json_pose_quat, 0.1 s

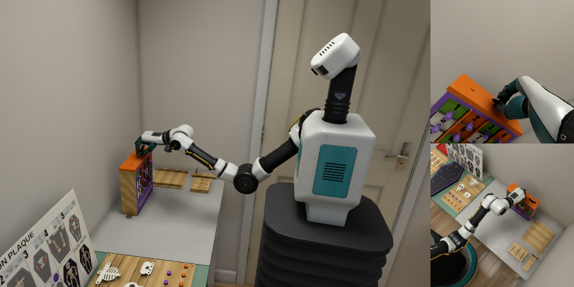R 707 -255 253, 54 -12 -83, 84 5 54, 0, tips 15 42 124, 24 54 125, 7 55 125, -10 42 56, -22 41 51. Base. Camera 172 893 831, 17 -91 -39, -98 -20 5
{"arm": {"position": [0.707, -0.255, 0.253], "rotation": [0.245, 0.671, 0.683, 0.153], "gripper": 0.000, "thumb": [0.015, 0.042, 0.124], "index": [0.024, 0.054, 0.125], "middle": [0.007, 0.055, 0.125], "ring": [-0.010, 0.042, 0.056], "little": [-0.022, 0.041, 0.051]}, "base": [0.000, 0.000, 0.000]}

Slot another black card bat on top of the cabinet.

{"arm": {"position": [0.710, -0.255, 0.253], "rotation": [0.199, 0.679, 0.699, 0.100], "thumb": [0.016, 0.056, 0.119], "index": [0.022, 0.047, 0.123], "middle": [0.006, 0.049, 0.122], "ring": [-0.011, 0.042, 0.056], "little": [-0.021, 0.041, 0.052]}}
